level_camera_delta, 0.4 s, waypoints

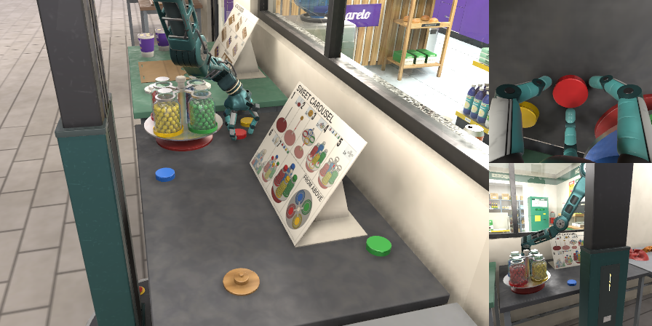R -18 688 1464, 0 100 0, -98 0 -19, 70, tips 0 -43 152, 37 21 152, -37 22 153. Base. Camera 706, 0 49 87, 100 -1 0

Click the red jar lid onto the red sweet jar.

R500501500500500500492t500505500i497498500m504497500 B500500500
